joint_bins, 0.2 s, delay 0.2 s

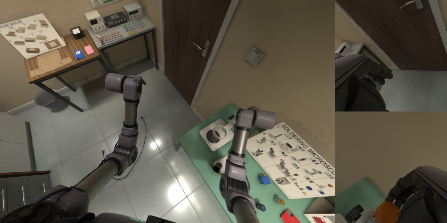R joints 21 9 95 -9 -83 29, 571 -373 275, 0 1 -100, 86 -51 -1, 34, tips 14 23 124, 23 72 125, 5 72 125, -13 66 122, -32 67 110. L joints 26 -2 108 -2 -96 -1, 565 262 351, 0 0 -100, -100 0 0, 96, tips 15 12 123, 26 -105 124, 5 -106 125, -16 -106 122, -40 -102 103. Torso joints 611. Base. Head 13 65. Camera 218 14 922, 40 9 -91, 23 -97 0

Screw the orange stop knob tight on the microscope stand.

145 119 96 98 104 192 50 128 128 128 128 128 128 128 128 128 128 128 128 128 128 128 128 128 128 128 128 128 255 128 128 128 128 128 128 128 128 128 128 128 128 128 128 128 128 128 128 128 128 128
